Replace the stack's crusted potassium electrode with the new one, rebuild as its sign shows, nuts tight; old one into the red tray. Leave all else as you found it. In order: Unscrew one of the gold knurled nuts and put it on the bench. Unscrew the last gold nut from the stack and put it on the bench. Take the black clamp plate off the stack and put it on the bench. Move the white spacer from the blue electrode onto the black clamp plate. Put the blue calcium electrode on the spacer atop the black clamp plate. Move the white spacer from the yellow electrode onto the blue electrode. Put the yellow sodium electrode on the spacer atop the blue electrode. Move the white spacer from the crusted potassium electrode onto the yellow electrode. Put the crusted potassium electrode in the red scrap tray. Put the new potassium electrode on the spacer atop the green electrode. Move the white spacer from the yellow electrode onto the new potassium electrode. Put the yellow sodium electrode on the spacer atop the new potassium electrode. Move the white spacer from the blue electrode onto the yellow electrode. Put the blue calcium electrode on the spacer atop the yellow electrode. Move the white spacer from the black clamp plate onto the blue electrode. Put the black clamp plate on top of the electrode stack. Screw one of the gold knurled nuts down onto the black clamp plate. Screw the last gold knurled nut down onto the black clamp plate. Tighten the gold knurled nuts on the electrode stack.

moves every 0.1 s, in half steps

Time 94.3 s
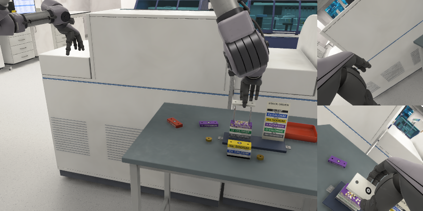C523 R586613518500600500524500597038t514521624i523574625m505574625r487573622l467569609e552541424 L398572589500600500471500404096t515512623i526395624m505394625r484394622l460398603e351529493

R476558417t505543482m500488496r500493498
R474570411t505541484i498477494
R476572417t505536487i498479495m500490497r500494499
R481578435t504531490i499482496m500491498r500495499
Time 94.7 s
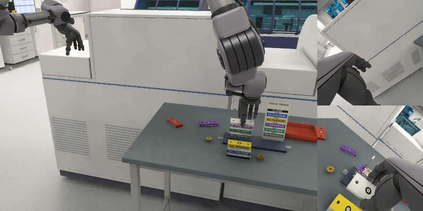C523 R581628500500600500523500597038t515521624i523574626m505574625r487573622l467569609e546539414 L398572589500600500471500404096t515512623i526395624m505394625r484394622l460398603e351529493

R487584453t503526492i499485496m500493498r500496499
R492574479t502522494i499487497m500494498
R496564491t502519496i499488498m500495499r500497499
R500540500t502521495m500494499
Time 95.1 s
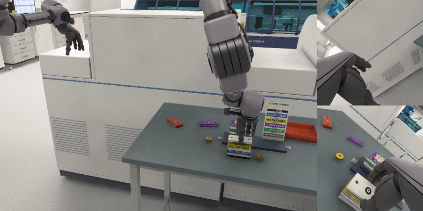C523 R579643496500600500524500597039t515520624i523574625m505574625r487573621l467569609e541543419 L398572589500600500471500404096t515512623i526395624m505394625r484394622l460398603e351529493

R500524500t503527493i499485497m500493499
R502510499t503529492i499484496m500492498
Rt503532490i499482495r500496500
Rm500491497
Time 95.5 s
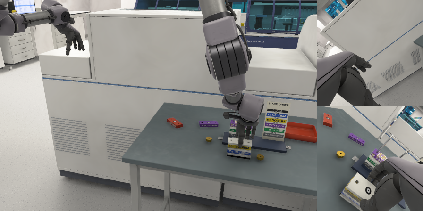C523 R579644496500600500524500597038t515521624i523574625m505574625r487573622l467569609e540544421 L398572589500600500471500404096t515512623i526395624m505394625r484394622l460398603e351529493

hold
Rt502525493i499486497m500493498
Rt501509499i500495500m500498500r500499500
Rt500500499i500501500m500501500r500501500
Rt500499500l500501500
R500498500i500501500m500501500r500501500l500502500
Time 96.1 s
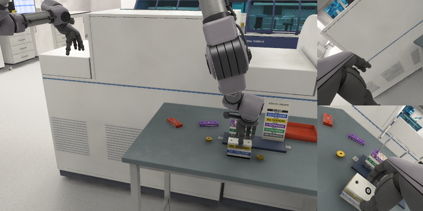C523 R579644496500600500524500597042t515518624i523576625m505575625r487574622l467569609e540544421 L398572589500600500471500404096t515512623i526395624m505394625r484394622l460398603e351529493

R500486500t501500500i500501500m500501500r500502500
R500470500t500498500i500503500m500503500r500504500l499504500
R501450502t500494500i500505500m500505500r500505500l499507500
R501436504t500496500i500503500m500504500l498508500
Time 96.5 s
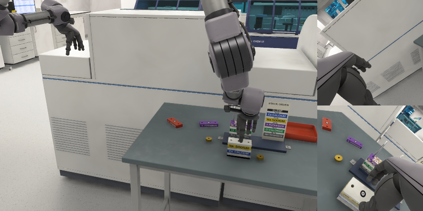C523 R579637496500600500524500597050t515515624i523580626m505579625r486579622l466576609e541542417 L398572589500600500471500404096t515512623i526395624m505394625r484394622l460398603e351529493

R504428512t500498500i500501500m500501500
R506426523i500499500
R512426541
R517430559
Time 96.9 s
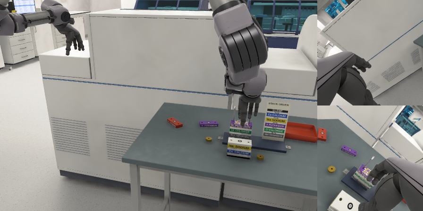C523 R581621502500600500524500597051t515514624i523579626m505579625r486580622l465579609e547537412 L398572589500600500471500404096t515512623i526395624m505394625r484394622l460398603e351529493

R525442580
R525456592
R523472589
R520488574
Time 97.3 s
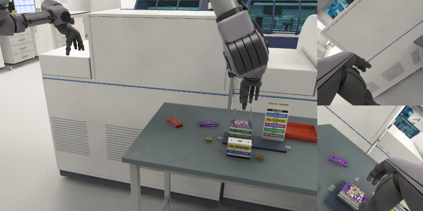C523 R586613520500600500524500597050t515514624i523579626m505579625r486580622l465579609e552541423 L398572589500600500471500404096t515512623i526395624m505394625r484394622l460398603e351529493

R513516547
R507544524
R499566506
R500574500
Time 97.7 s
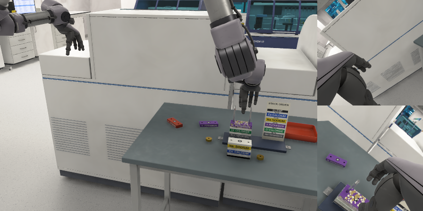C523 R588623525500600500523500597050t515514624i523579626m505579625r486580622l465579609e549546433 L398572589500600500471500404096t515512623i526395624m505394625r484394622l460398603e351529493

R500578500
R500576500
R500558500
R500542500
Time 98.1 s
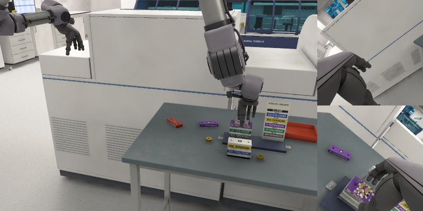C523 R588637525500600500523500597050t515514624i523579626m505579625r486580622l465579609e545550441 L398572589500600500471500404096t515512623i526395624m505394625r484394622l460398603e351529493

R500522500
hold
R502500499
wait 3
Rt500504500i500496500m500496500r500496499l501496500
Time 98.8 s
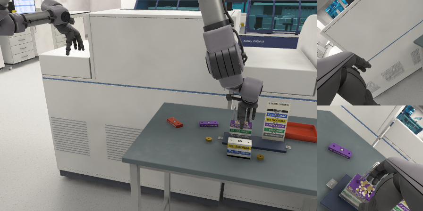C523 R588639525500600500524500597050t515514624i523579626m505579625r486580622l465579609e544550442 L398572589500600500471500404096t515512623i526395624m505394625r484394622l460398603e351529493

R500500500497500500500t500507500i499493500m500493500r501493499l502492500
Rt500510500i499490500m500490500r501490500l502490500
R498500501500500500500t500511500i499490500m500490500r501489500l502490500
Rt500511500i499489500m500489500r501489500l502490500
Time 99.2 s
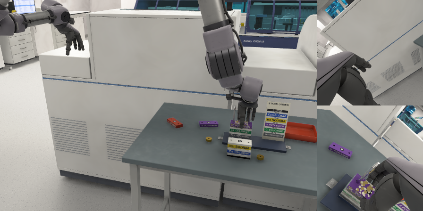C523 R588639525500600499523501597033t515522625i523571626m505570626r487569622l467569609e544550443 L398572589500600500471500404096t515512623i526395624m505394625r484394622l460398603e351529493

Rt501508498i500494498m500498499r500495500l501496500
Rt503532488i499484494m500493496r500496499
Rt506550474i498474489m500488494r501492497
Rt507553469i497470487m500485493
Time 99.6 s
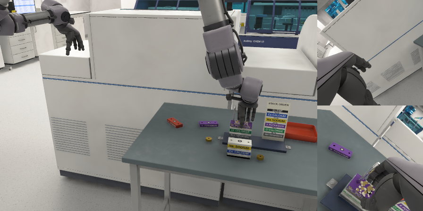C523 R588639525500600500523500597030t515524624i522570625m505569625r487568622l468564609e544550443 L398572589500600500471500404096t515512623i526395624m505394625r484394622l460398603e351529493

R500498500t508553469i497467486m500482493
R500492500l500498500
R500484500
R500478500
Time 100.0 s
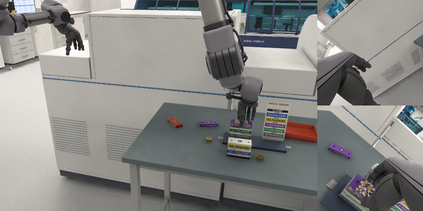C523 R588637525500600499524500597029t515525624i523570626m505569625r487568622l469563609e544550442 L398572589500600500471500404096t515512623i526395624m505394625r484394622l460398603e351529493

R500476500
R500470500
R500464500
R501460502
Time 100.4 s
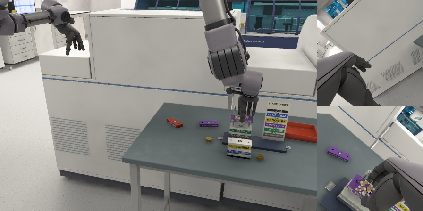C523 R588631525501600499524500597029t515525624i523570626m505569625r487568622l469563609e545549439 L398572589500600500471500404096t515512623i526395624m505394625r484394622l460398603e351529493

R500462500
R500454500
R501454502
R501456502
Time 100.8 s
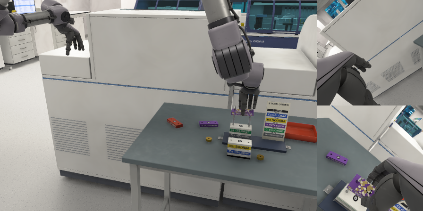C523 R588623525501600499524501597029t515525624i523570626m505569625r487568622l469563609e547547434 L398572589500600500471500404096t515512623i526395624m505394625r484394622l460398603e351529493

R501460502
R500458500
R500460500
R501454502
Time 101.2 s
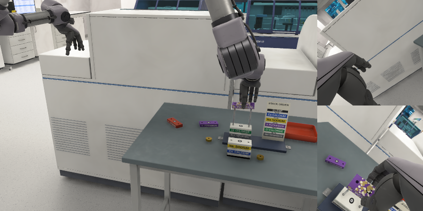C523 R587615525501600499524501597029t515525624i522570626m505569625r487567622l469563609e550545431 L398572589500600500471500404096t515512623i526395624m505394625r484394622l460398603e351529493

R501446502
R501450502
R499466498
R499486498
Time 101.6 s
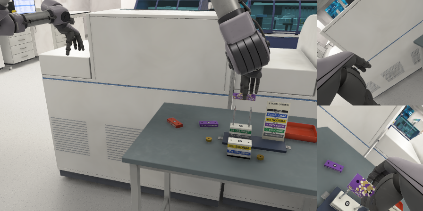C523 R588606525501600500523500597029t515525624i523570626m505569625r487568622l469563609e554542427 L398572589500600500471500404096t515512623i526395624m505394625r484394622l460398603e351529493

hold
hold
hold
hold
B504496500
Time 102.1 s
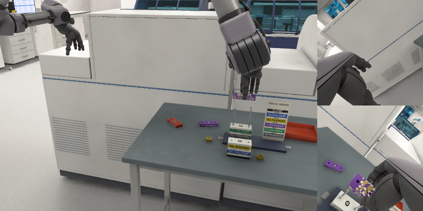C523 R588606525500600500523500597029t515525624i523570626m505569625r487568622l469563609e554542427 L398572589500600500471500404096t515512623i526395624m505394625r484394622l460398603e351529493

B511489500
B519481500
B526474500
B533467501
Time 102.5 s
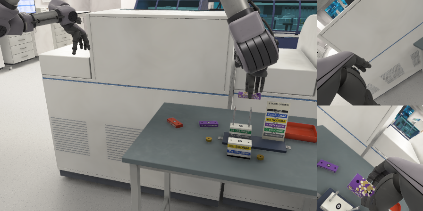C523 R596607529500600500524500597029t515525624i523570626m505569625r487568622l469563609e563542432 L406572593500600500471500404096t515512623i526395624m505394625r484394622l460398603e360529498

B538461501
B543457501
B547454501
B548452501
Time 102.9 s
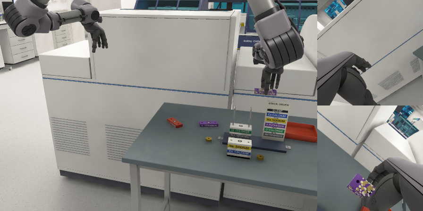C523 R618607542500600500523500597029t515525624i523570626m505569625r487568622l469563609e585542444 L428572605500600500472500404096t515512623i526395624m505394625r484394622l460398603e382529510

B548451501
B548451501
B547453501
B544456501
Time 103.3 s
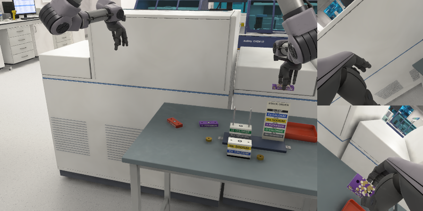C523 R643606556500600500523500597029t515525624i523570626m505569625r487568622l469563609e610542458 L453572618500600500472500404096t515512623i526395624m505394625r484394622l460398603e407529523

B540461501
B533467500
B527473500
B519480500
